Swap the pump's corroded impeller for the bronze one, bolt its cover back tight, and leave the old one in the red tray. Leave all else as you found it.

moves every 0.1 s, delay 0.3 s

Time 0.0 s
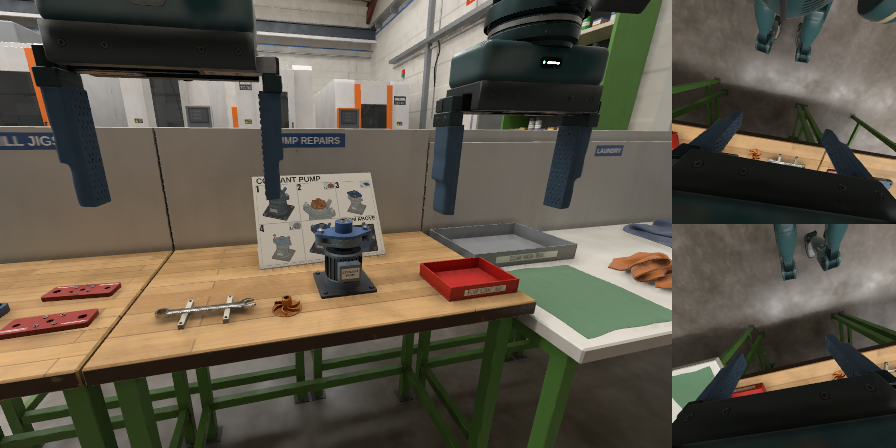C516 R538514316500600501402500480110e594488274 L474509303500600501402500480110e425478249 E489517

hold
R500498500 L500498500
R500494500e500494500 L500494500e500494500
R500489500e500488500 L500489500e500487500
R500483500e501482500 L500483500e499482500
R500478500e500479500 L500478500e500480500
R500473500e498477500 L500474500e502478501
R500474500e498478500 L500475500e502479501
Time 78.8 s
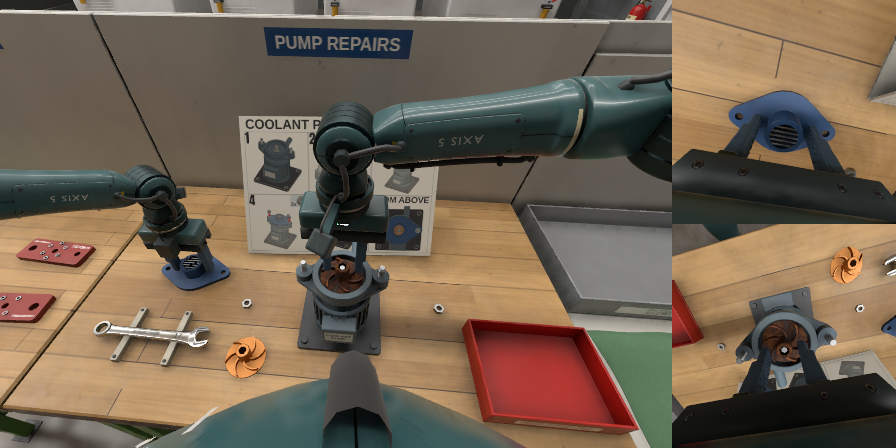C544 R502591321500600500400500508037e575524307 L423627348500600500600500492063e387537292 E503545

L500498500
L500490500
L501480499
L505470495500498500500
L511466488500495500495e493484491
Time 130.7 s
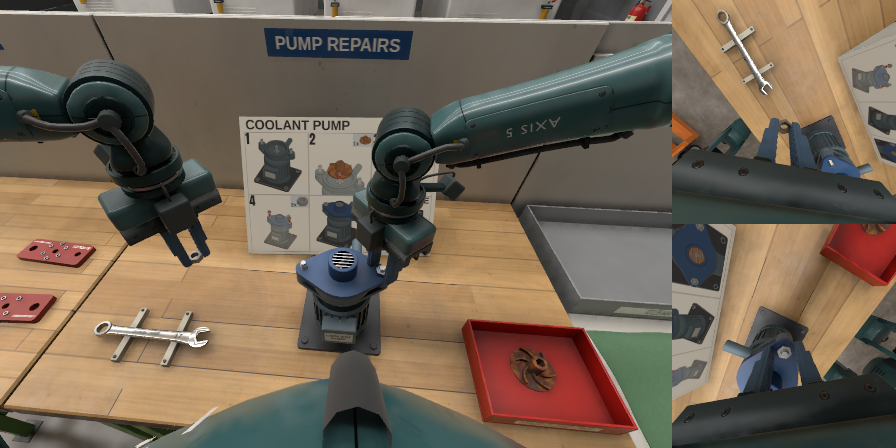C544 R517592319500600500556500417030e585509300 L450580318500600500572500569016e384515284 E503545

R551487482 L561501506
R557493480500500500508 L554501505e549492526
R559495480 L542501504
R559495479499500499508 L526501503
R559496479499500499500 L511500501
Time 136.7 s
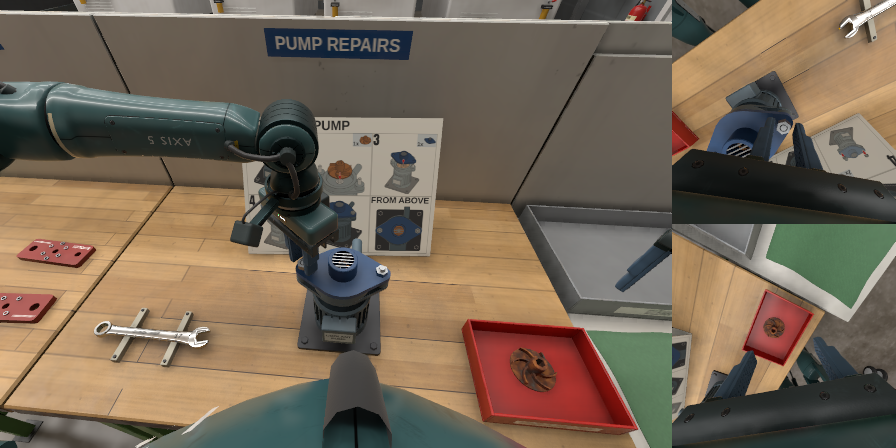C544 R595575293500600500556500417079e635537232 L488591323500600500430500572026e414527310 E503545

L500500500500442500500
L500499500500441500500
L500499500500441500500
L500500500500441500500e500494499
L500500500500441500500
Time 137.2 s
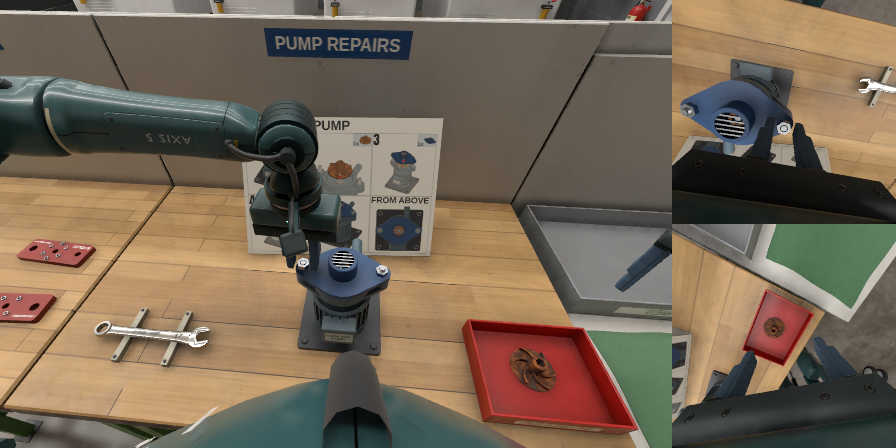C544 R595575293500600500556500417079e635537232 L488591322500600500400500502026e414525310 E503545

L500500500500441501500
L500500500500441501500
L500500500500442500500
L500500500501442500500e501493499
L500500500501441501500
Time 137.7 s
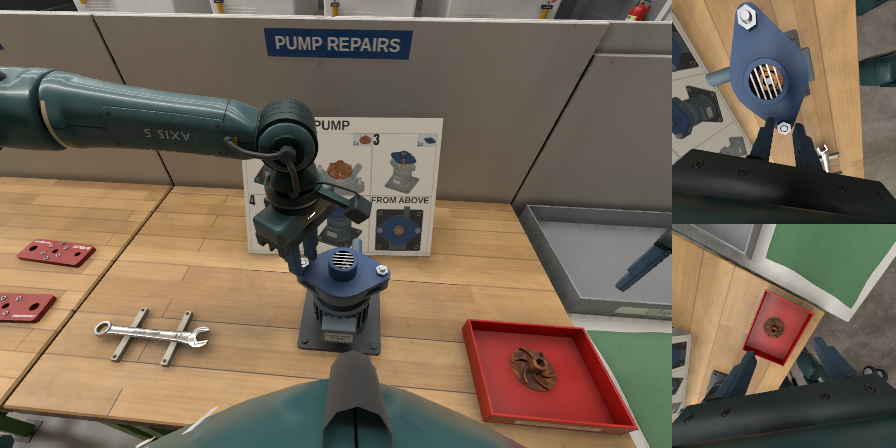C544 R595575293500600500556500417079e635537232 L488591322500600500452500412026e414523309 E503545

L500500500500441500500
L500500500500441500500
R500500500 L500500500500441500500e503493499
L500500500500441500500
L500499500500441500500
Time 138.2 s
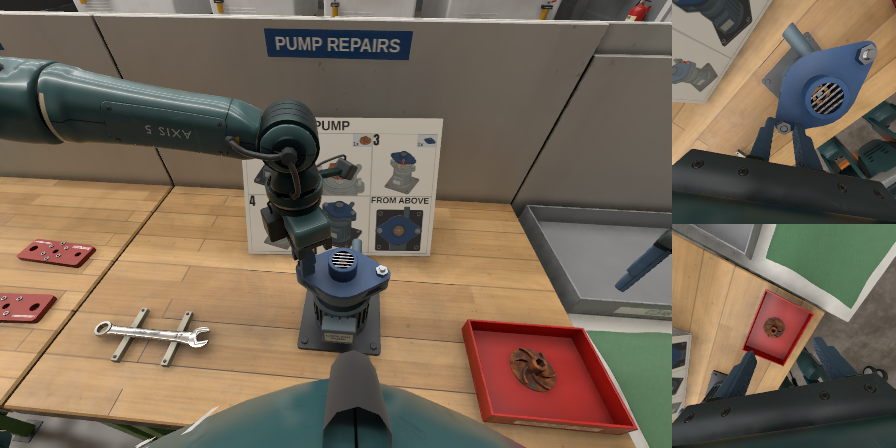C544 R595575293500600500556500417079e635537232 L488591322500600500556500417026e415520309 E503545

L500499500500441501500e503491499
L500500500500441501500
L501500500500441500500
L500500499500442500500
L500500500500444501500e504490498
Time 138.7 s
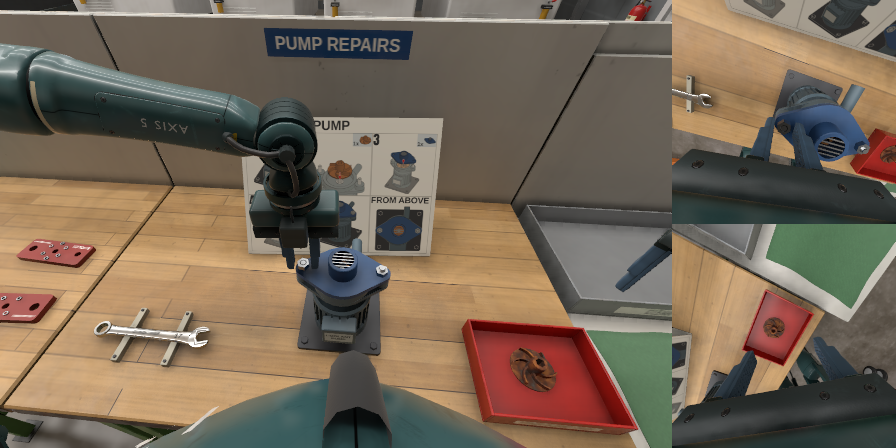C544 R595575293500600500556500417079e635537232 L488591322500600500599500512026e416517308 E503545

L500500500500453501500
L500500500500466500474
L500500500500482500500
L500500500500494500500
L500500500500499500500
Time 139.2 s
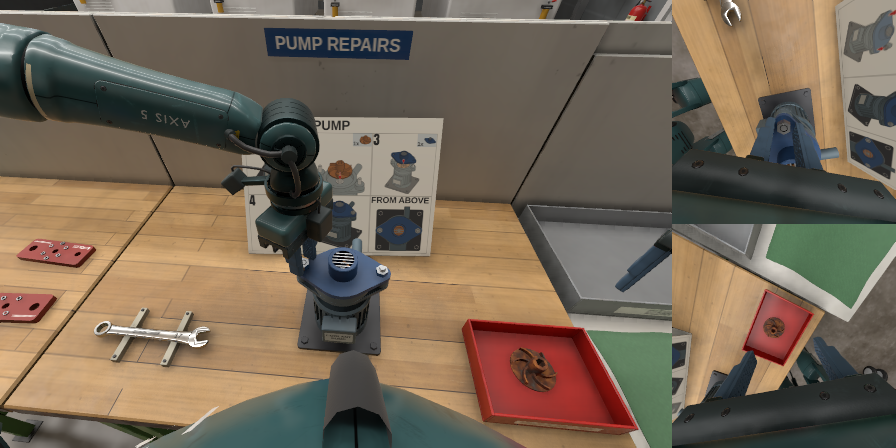C544 R595575293500600500556500417079e635537232 L488591322500600500543500590026e417512308 E503545

L500500500500502500500
L500500500500512500500
L500500500500525500500
L500500500500541500500
L500500500500553500500
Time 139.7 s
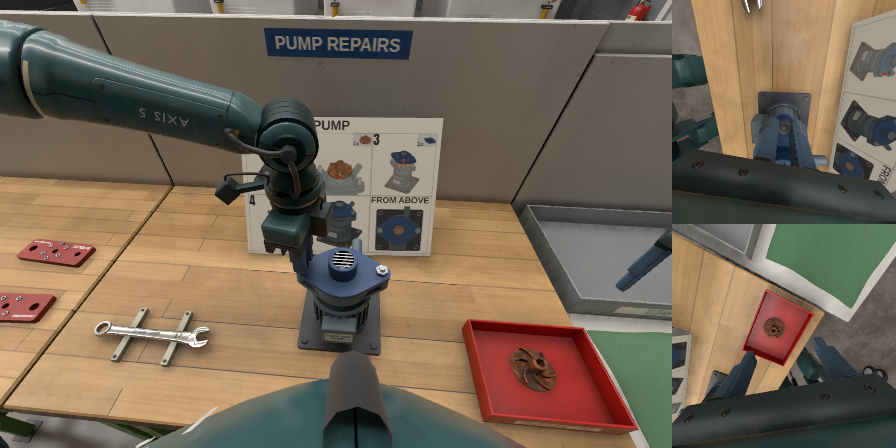C544 R595575293500600500556500417079e635537232 L488591322500600500528500596016e417512307 E503545

L500500500500558499500e498506501
L500500500500558499500
L500500501500558500500
L500500501500559500500
L500500501500559499500
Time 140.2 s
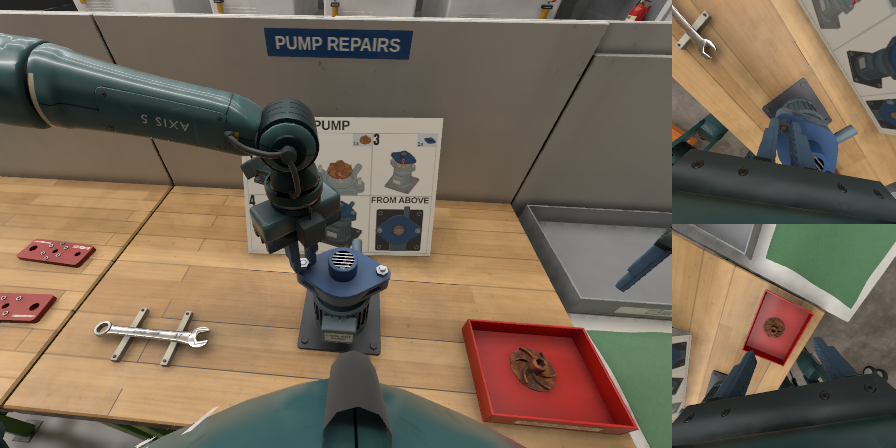C544 R595575293500600500556500417079e635537232 L488591322500600500587500549016e416515308 E503545

L500500501500559499500e499506501
L500500501500559500500
L500500501500559500500
L500500501499559499500
L500500501499559499500e498504500
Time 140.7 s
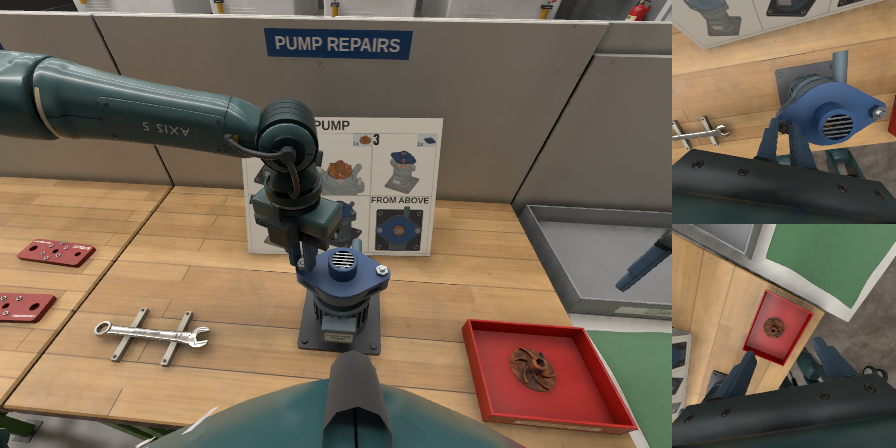C544 R595575293500600500556500417079e635537232 L488591322500600500589500455016e415519309 E503545

L500500501500558499500
L500500501500558500500
L500500500500559500500
L500500500500559499500e499503500
L500500500500559499500
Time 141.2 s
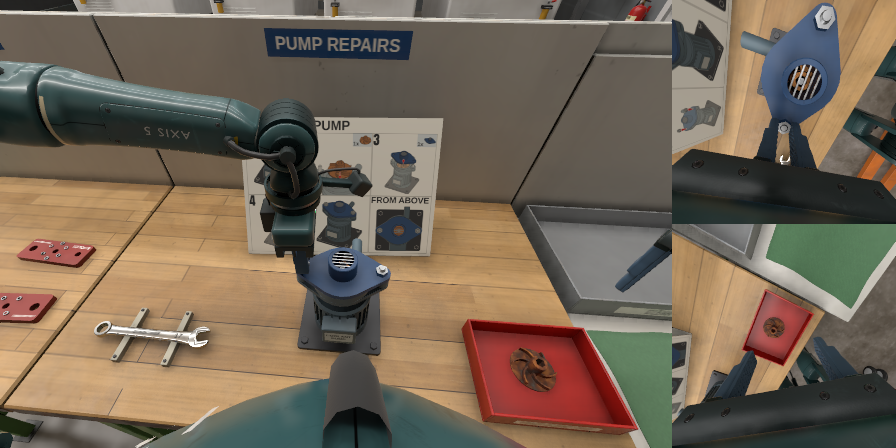C544 R595575293500600500556500417079e635537232 L488591322500600500501500400016e414522309 E503545

L500500500500559500500
L500500500500559500500
L500500500499559500500e499502500
L500500500499559500500
L500500500500557500500
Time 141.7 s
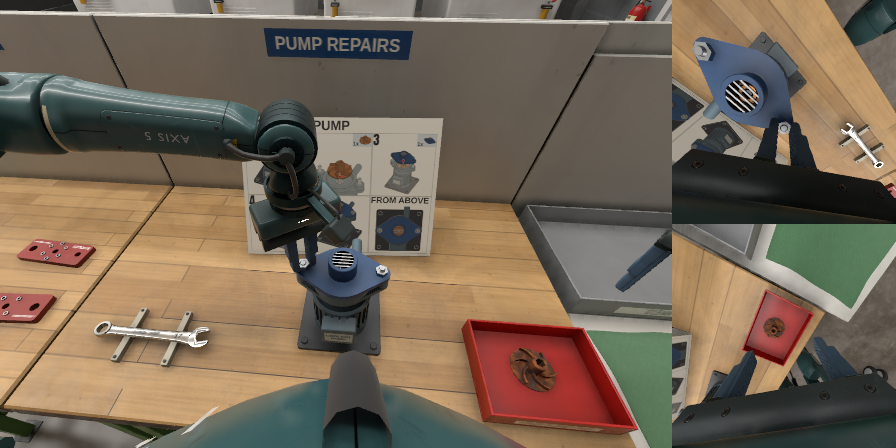C544 R595575293500600500556500417079e635537232 L488591322500600500407500463016e414524309 E503545

L500500500500547500500
L500500500500534500510
L500500500500518500500
hold
hold
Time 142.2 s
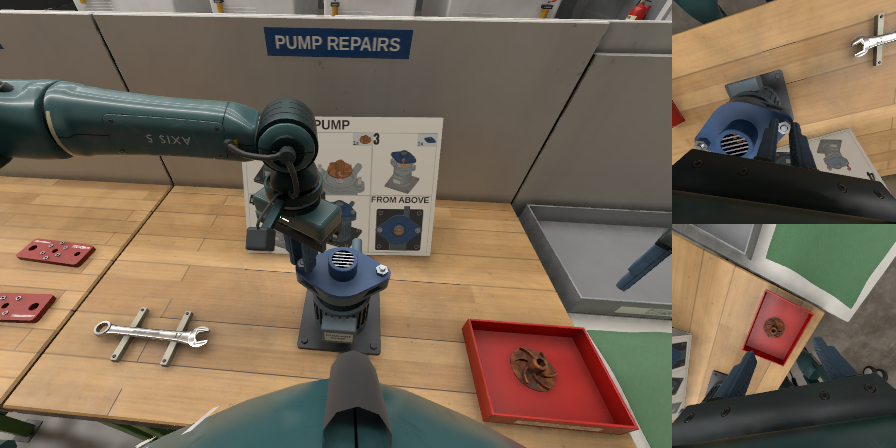C544 R595574293500600500556500417079e635537232 L488591322500600500420500559016e414526310 E503545

L500500500500500500500
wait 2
L500500500500488500500
L500500500500474500500e501497500
L500500500500459500500
L500500500500448500500
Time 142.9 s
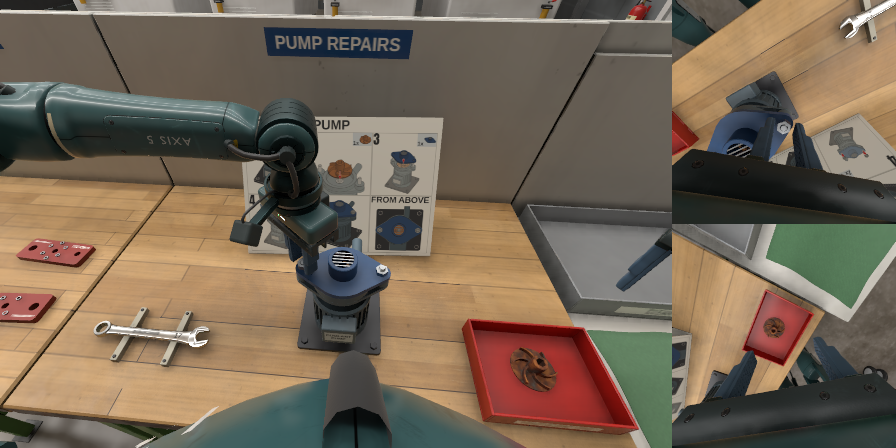C544 R595574293500600500556500417079e635537232 L488591322500600500430500572026e414527310 E503545

L500500500500442500500e500493499
L500500500500441500500
L500500500500441500500
L500500500500441500500
L500500500500441500500
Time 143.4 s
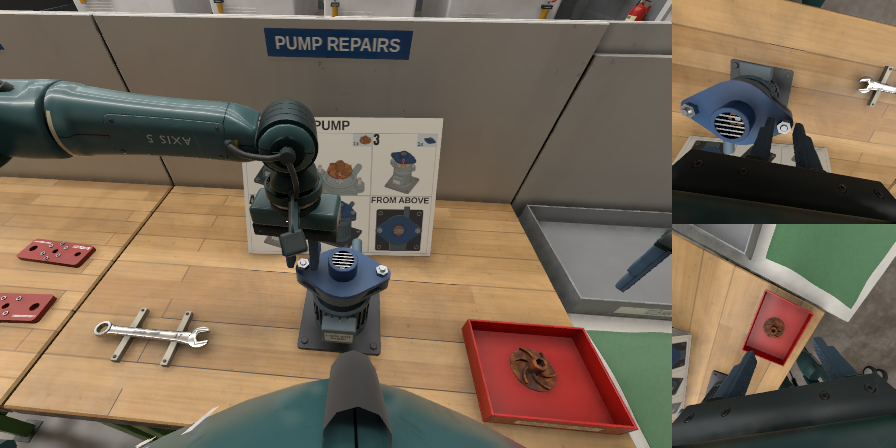C544 R595575293500600500556500417079e635537232 L488591322500600500400500502026e414525309 E503545

L500500500500441501500e502494500
L500500500500441501500
L500500500501441500500
L500500500501441500500
L500500500500441500500e502493499
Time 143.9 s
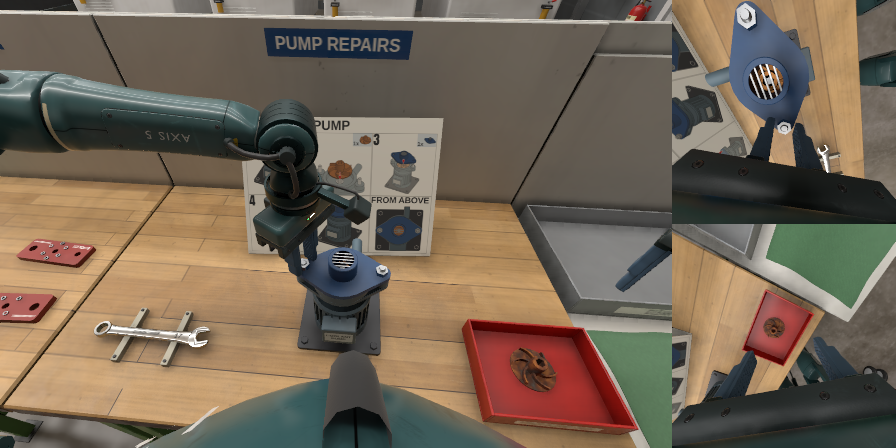C544 R595575293500600500556500417079e635537232 L488591322500600500452500412026e414523309 E503545

L500500500500442500500
L500500500500442500500
L500500499500441500500
L500500500500441501500e503492499
L500500500500441501500
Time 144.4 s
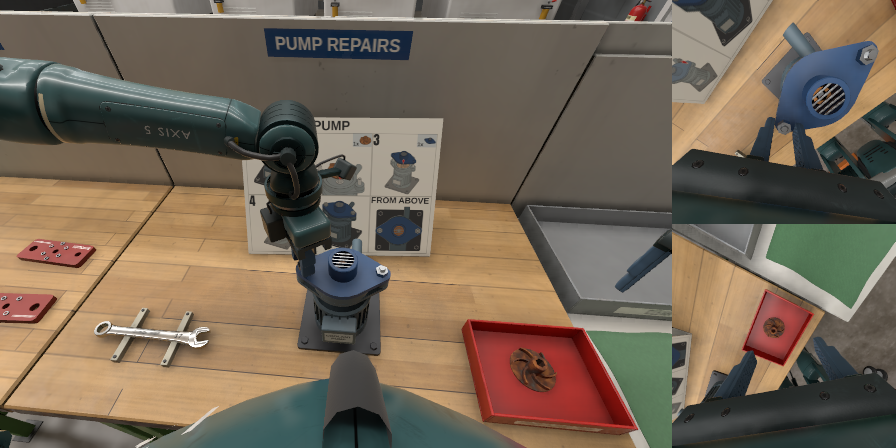C544 R595575293500600500556500417079e635537232 L488591322500600500547500412026e415520309 E503545

L501499500500441500500
L500500499500441500500
L500500500500441500500e504492499
L500500500500441501500
L500500500500443501500
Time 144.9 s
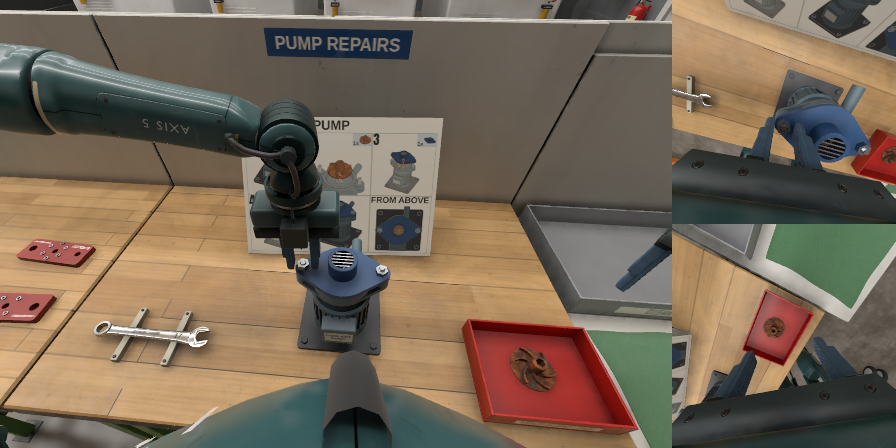C544 R595575293500600500556500417079e635537232 L488591322500600500599500511026e416517308 E503545

L500500500500454500500
L500500500500466500474
L500500500500482500500
L500500500500494500500
L500500500
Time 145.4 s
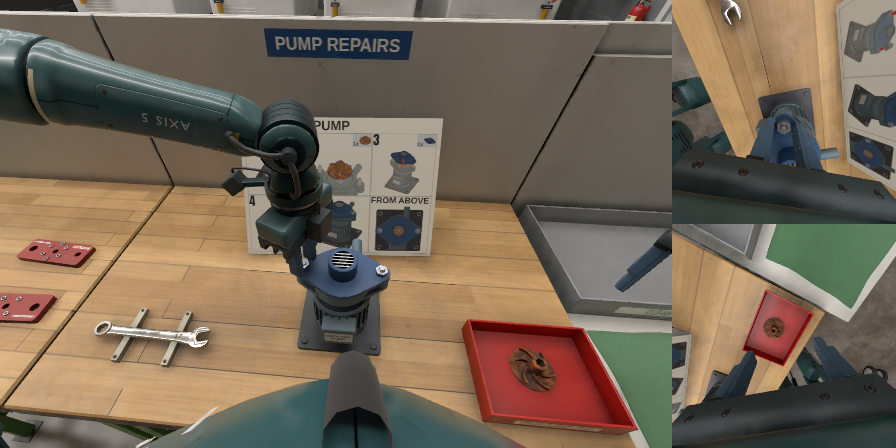C544 R595575293500600500556500417079e635537232 L488591322500600500543500590026e417513308 E503545

L500500500500502500500
L500500500500512500500
L500500500500525500500
L500500500500541500500e499504501
L500500500500553500500
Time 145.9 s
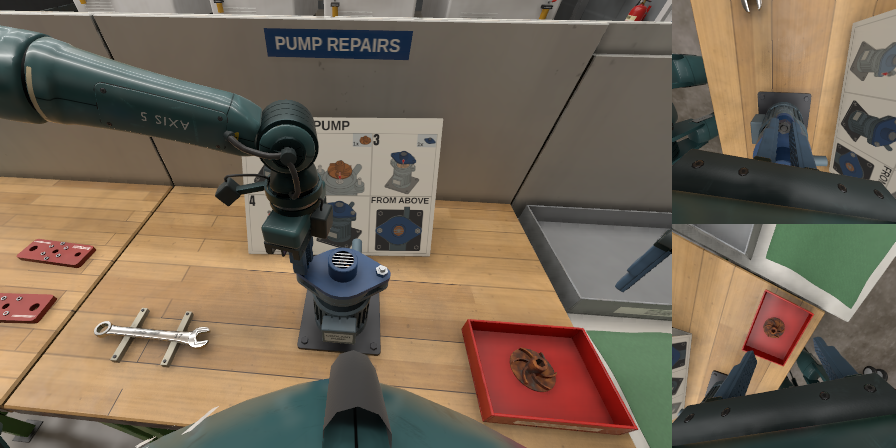C544 R595575293500600500556500417079e635537232 L488591322500600500528500596016e417513308 E503545

L500500500500558500500
L500500501500558499500
L500500501500558499500e499506501
L500500501500559500500
L500500501500559500500
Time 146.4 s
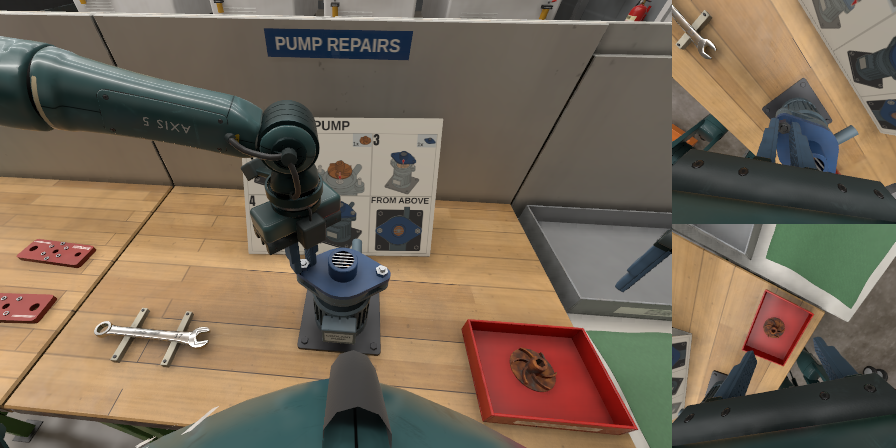C544 R595575293500600500556500417079e635537232 L488591322500600500587500549016e416516308 E503545

L500500501500559499500
L500500501500559499500e499504500
L500500501500559500500
L500500501500559500500
L501500501499559499500
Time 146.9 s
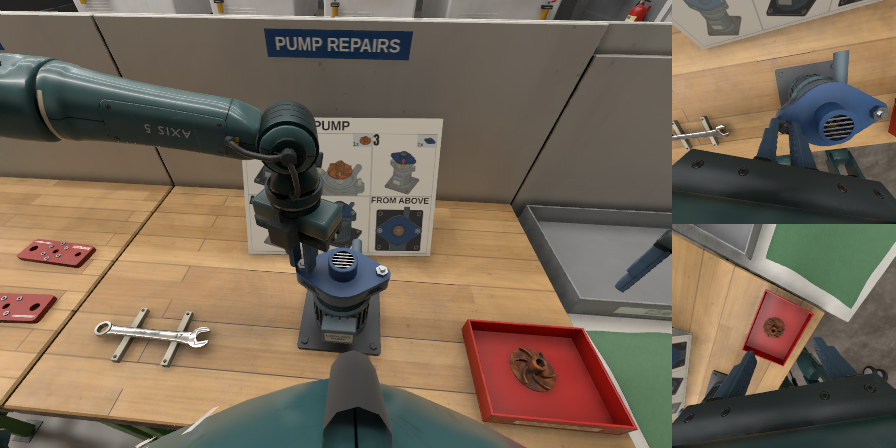C544 R595575293500600500556500417079e635537232 L488591322500600500584500446016e415520309 E503545

L501500501499559499500
L501500501500559499500e498502500
L500500500500559499500
L500500500500558500500
L500500500500558500500
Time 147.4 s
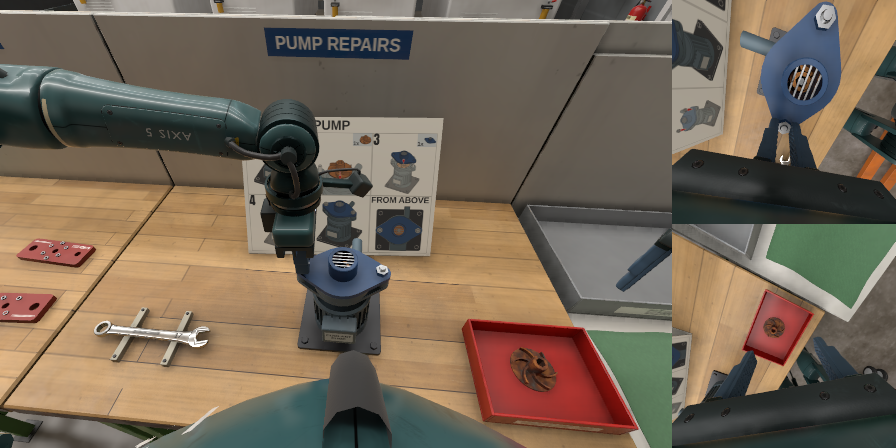C544 R595574293500600500556500417079e635537232 L488591322500600500490500400016e415523309 E503545

L500500500500559499500
L500500500500559499500e500503500
L500500500500559500500
L500500500500559500500
L500500500499557500500
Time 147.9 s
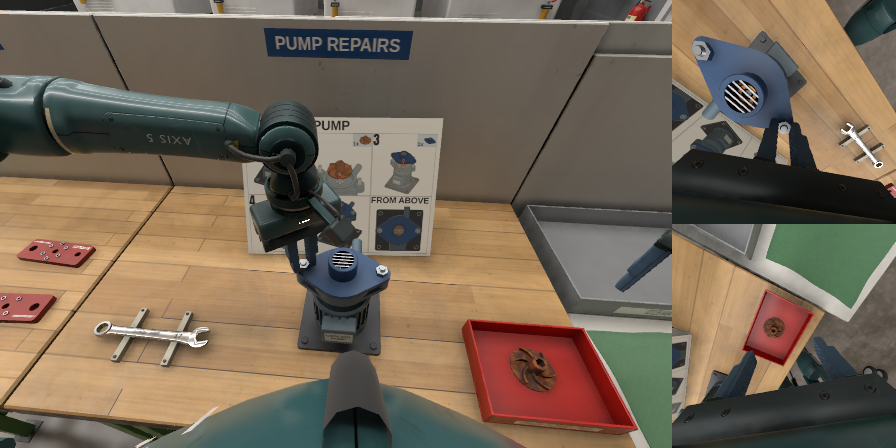C544 R595575293500600500556500417079e635537232 L488591322500600500407500462016e414525310 E503545

L500500500499547500500e499500500
L500500500500534500510
L500500500500518500500
hold
L500500500500501500500
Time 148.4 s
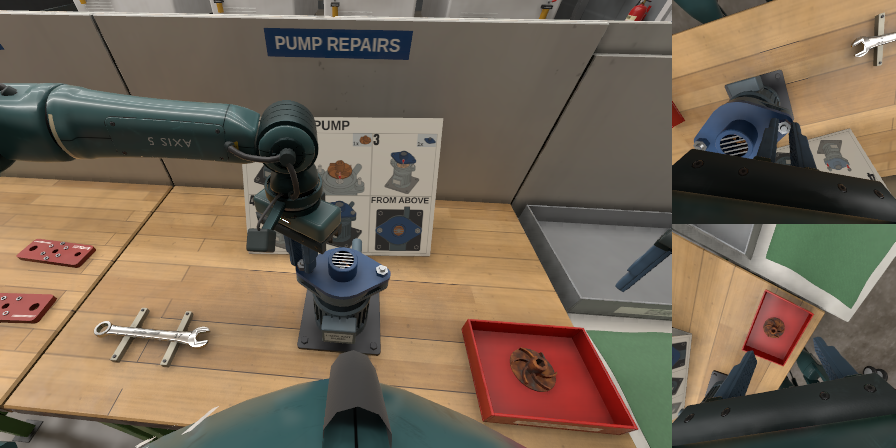C544 R595575293500600500556500417079e635537232 L488591322500600500420500559016e414527310 E503545

hold
hold
L500500500500488500500
L500500500500473500500
L500500500500458500500
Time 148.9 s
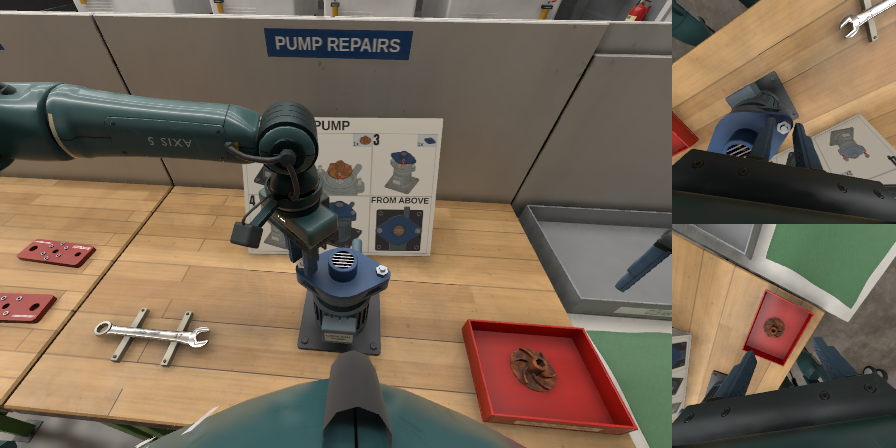C544 R595575293500600500556500417079e635537232 L488591322500600500431500572026e414527310 E503545

L500500500500448500500
L500500500500443500500e500494499
L500500500500441500500
L500500500500441500500
L500500500500441500500
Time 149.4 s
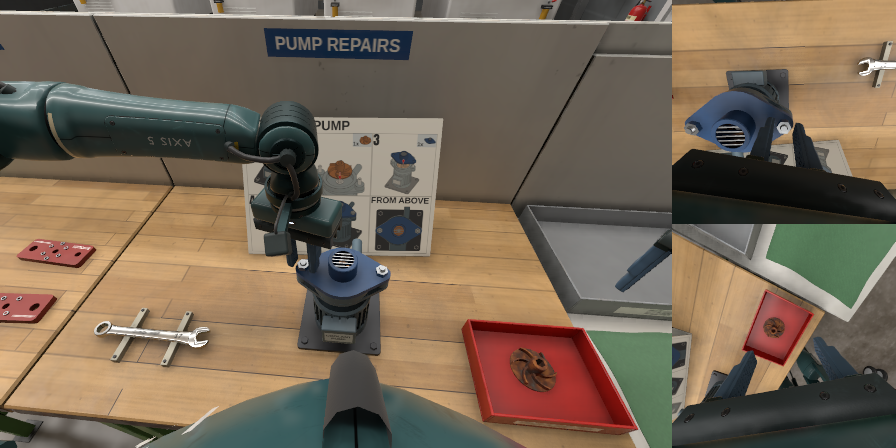C544 R595575293500600500556500417079e635537232 L488591322500600500403500523026e414526310 E503545

L500500500500441500500
L500500500500441501500e502494500
L500500500500441501500
L500500500500441500500
L500500500501441500500
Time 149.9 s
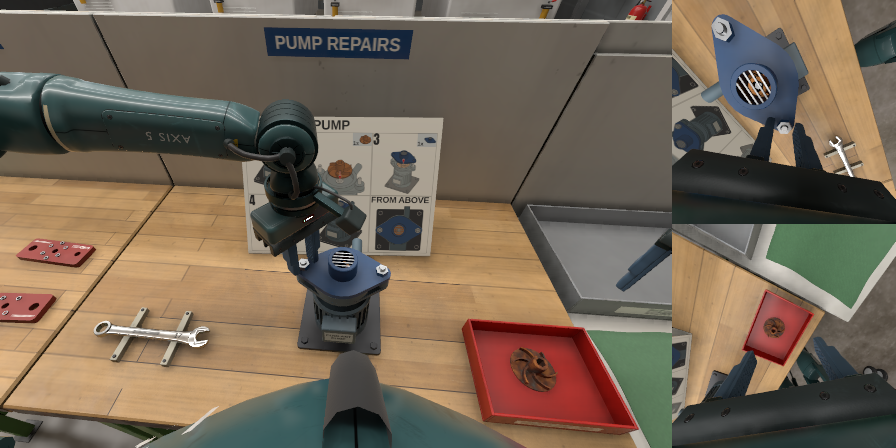C544 R595574293500600500556500417079e635537232 L488591322500600500434500425026e414524309 E503545

L500500500501441500500e502493499
L500500500500442500500
L500500500500442500500
L500499500500441501500
L500500499500441501500e502491499
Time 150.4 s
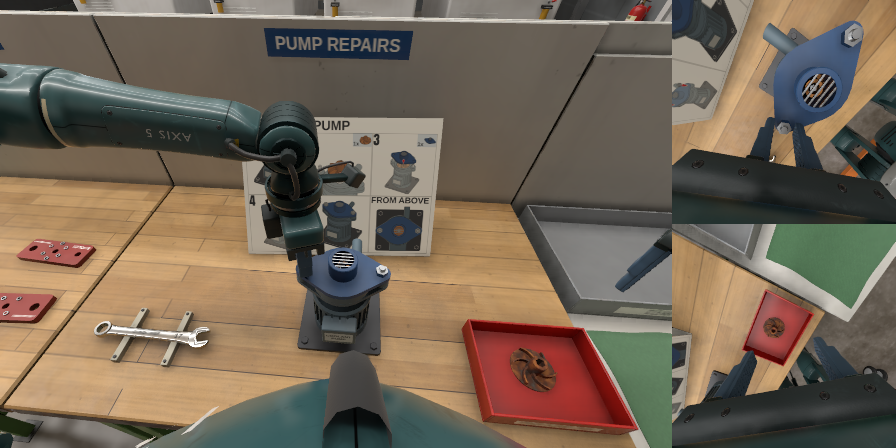C544 R595575293500600500556500417079e635537232 L488591322500600500537500407026e415521309 E503545

L500500500500441500500
L500500500500441500500
L500500500500441500500
L501500500500441501500e503491499
L501500500500441501500
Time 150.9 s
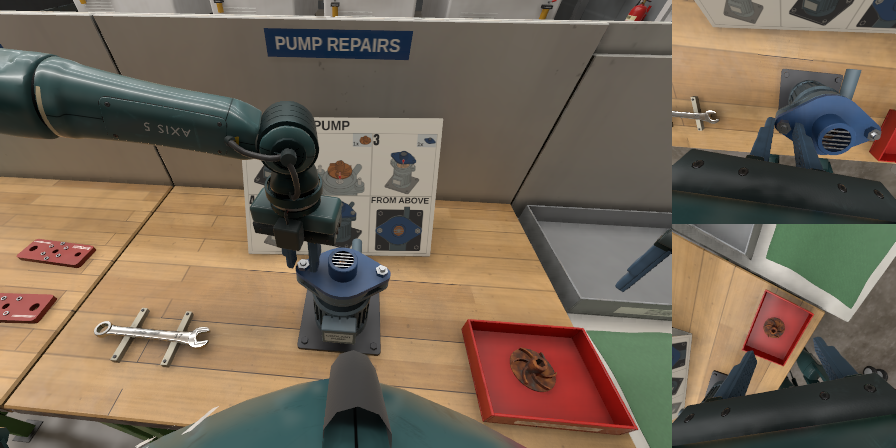C544 R595575293500600500556500417079e635537232 L488591322500600500599500489026e415518309 E503545

L500500500500443501500
L500500500500453500500
L499500500500466500474
L500500500500482500500
hold
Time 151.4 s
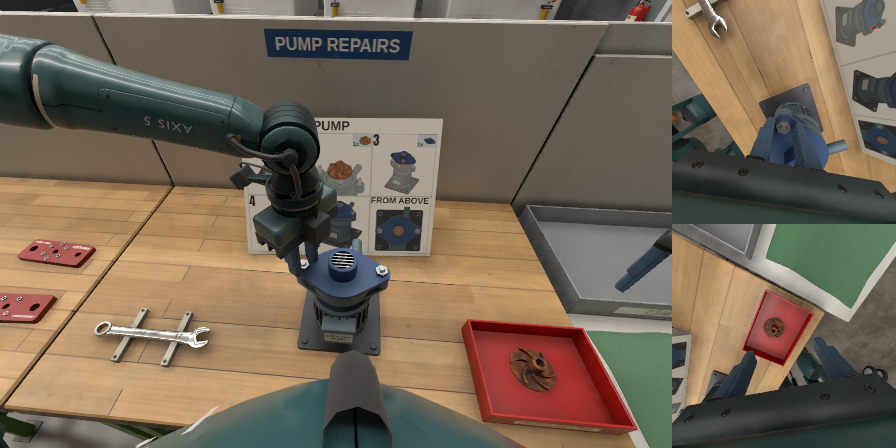C544 R595575293500600500556500417079e635537232 L488592322500600500556500583026e417514308 E503545

hold
L500500500500502500500
L500500500500512500500
L500500500500525500500
L500500500500541499500e499503500
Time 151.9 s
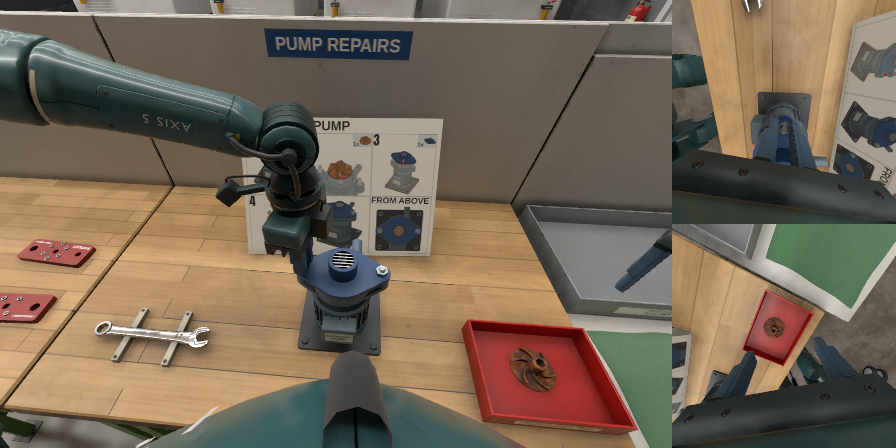C544 R595575293500600500556500417079e635537232 L488592322500600500527500596016e417514308 E503545

L500500500500553499500
L500500500500558500500
L500500500500558500500
L500500500500558499500
L500500500500559499500e499506501
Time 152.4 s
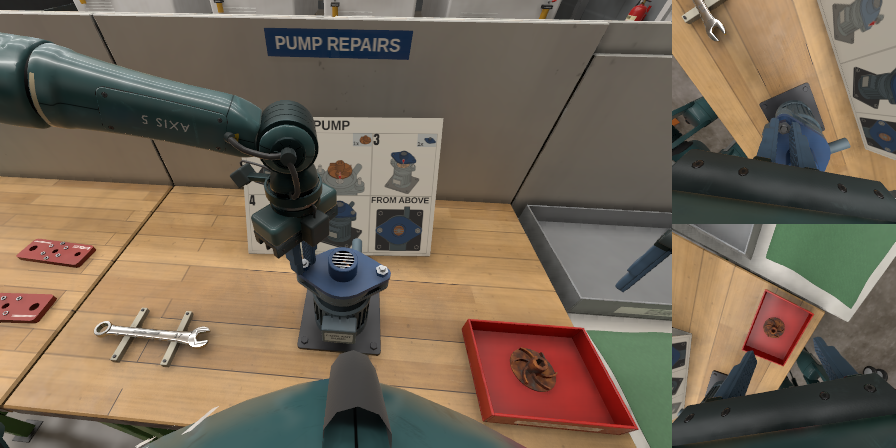C544 R595575293500600500556500417079e635537232 L488591322500600500567500574016e416515308 E503545

L500500500500559499500
L500500500500559499500
L500500500500559499500
L500500500500559500500e500505501
L500500500499559500500
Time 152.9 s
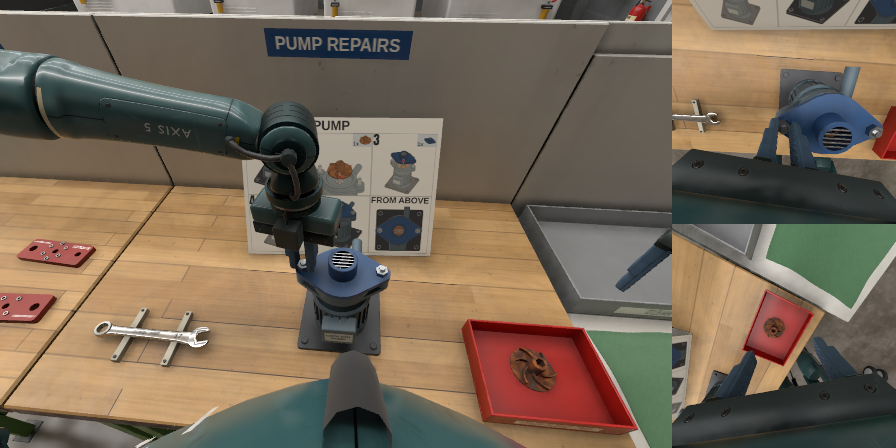C544 R595575293500600500556500417079e635537232 L488592322500600500594500465016e415519309 E503545

L500500500499559500500
L500500500500559499500e499503500
L500500500500559499500
L500500500499559500500
L500500501499559500500
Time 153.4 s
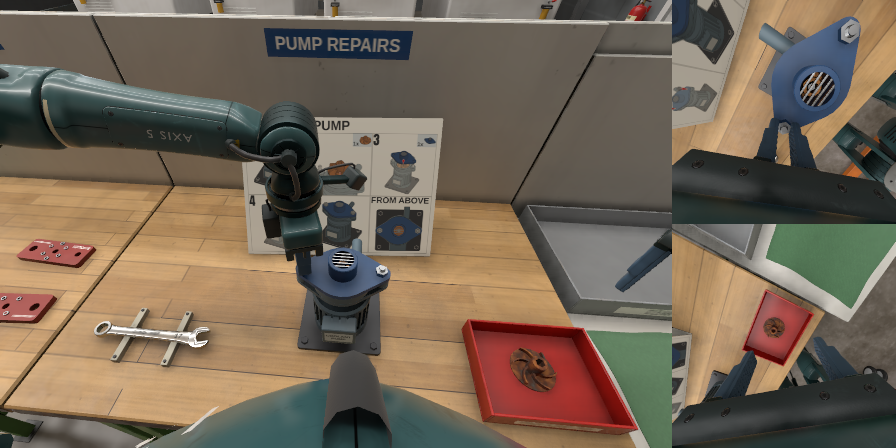C544 R595575293500600500556500417079e635537232 L488592322499600500512500401016e415523309 E503545

L500500501499559500500e498502500
L500500501500558500500
L500500501500558499500
L500500501500559499500
L500500501500559500500
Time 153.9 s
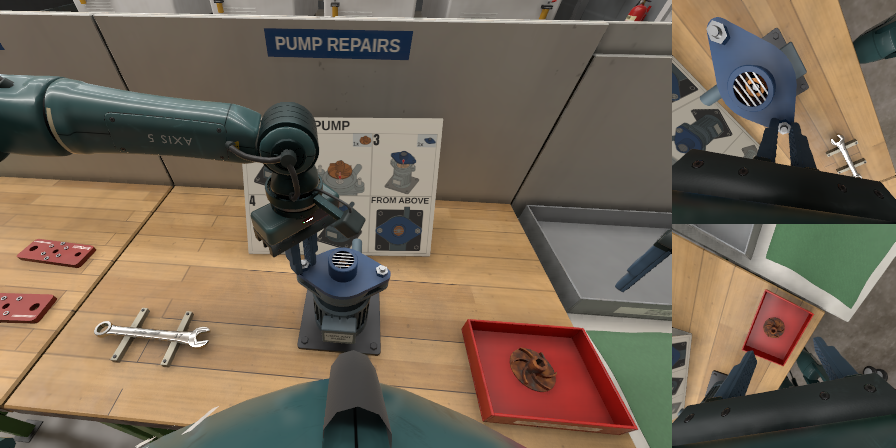C544 R595575293500600500556500417079e635537232 L488592322500600500424500435016e414525310 E503545

L500500501500557500500e499501500
L500500501500547500500
L500500501500534500510
L500500501500518500500
L500500501500506500500
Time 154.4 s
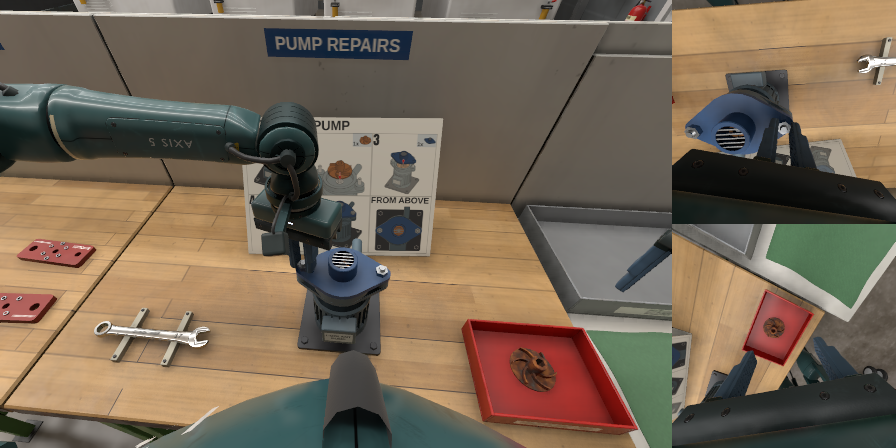C544 R595575293500600500556500417079e635537232 L488592322500600500407500537016e414527310 E503545

hold
hold
hold
hold
L500500499
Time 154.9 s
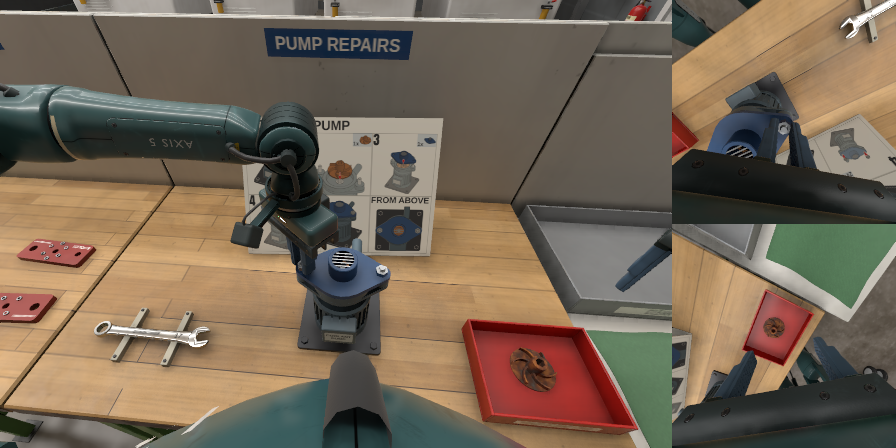C544 R595575293500600500556500417079e635537232 L488592322500600500431500572016e414527310 E503545

hold
hold
hold
L500500500500488500500
L500500500500474500500
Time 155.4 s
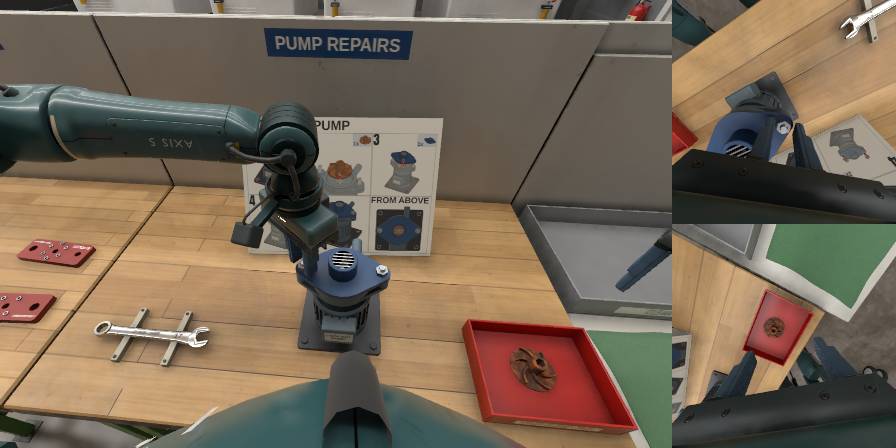C544 R595575293500600500556500417079e635537232 L488592322500600500430500572026e414527310 E503545

L500500500500459500500
L500500500500448500500e499494499
L500500500500442500500
L500500500501441500500
L500500500500441501500
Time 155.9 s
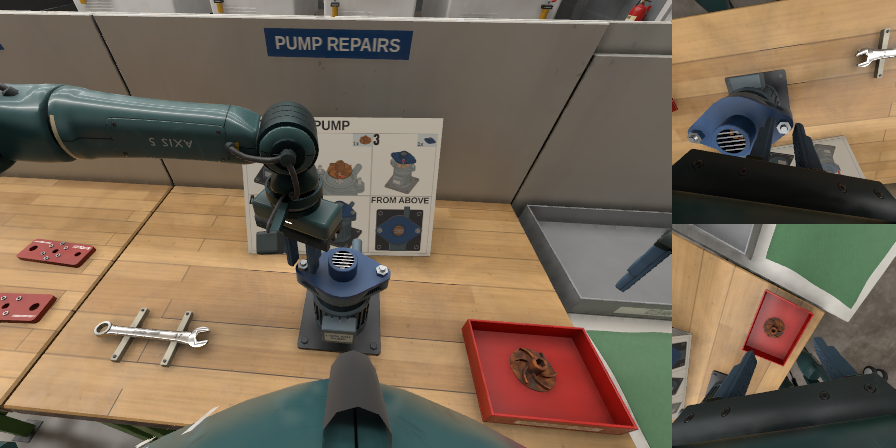C544 R595575293500600500556500417079e635537232 L488592322500600500406500534026e414527310 E503545

L500500500500441500500
L500500500500441500500e500494499
L500500500500441500500
L501500500500441501500
L500500500500442501500
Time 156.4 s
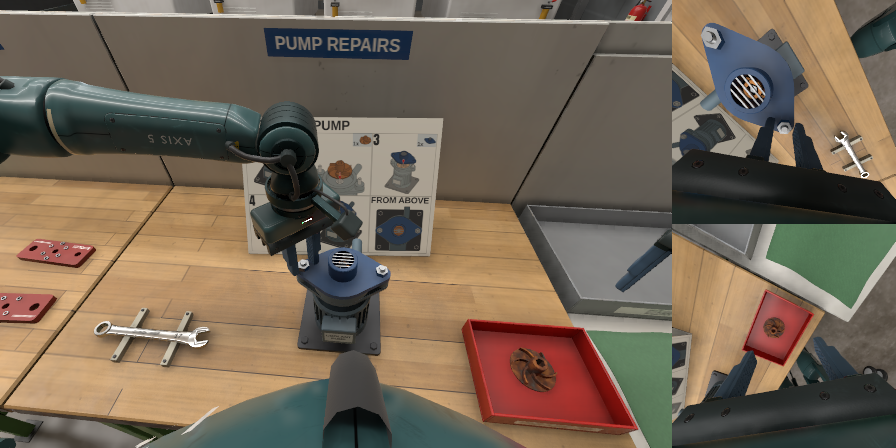C544 R595575293500600500556500417079e635537232 L488592322500600500420500440026e414525310 E503545

L500500500501442500500e501493499
L500500500501441500500
L500500500500441500500
L500500500500441500500
L500499500500441500500e502493499
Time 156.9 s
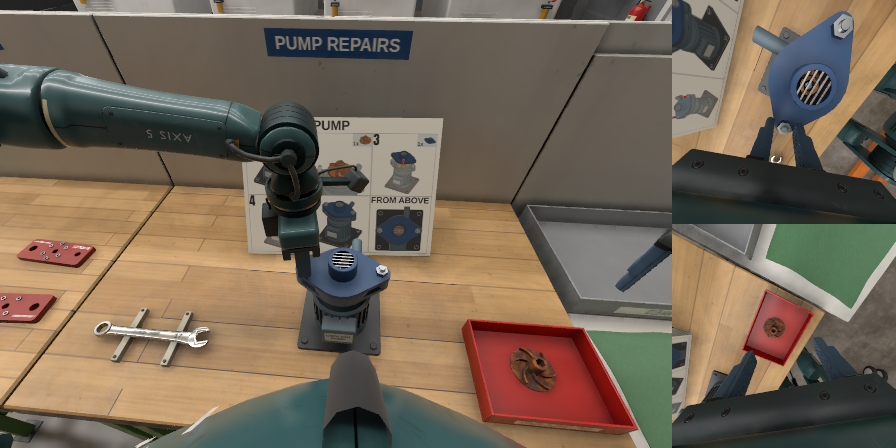C544 R595575293500600500556500417079e635537232 L488592322500600500526500403026e415522309 E503545

L500499499500441501500
L500500500500441501500
L500501500500441500500
L500500500500441500500e501491498
L500500500500441501500
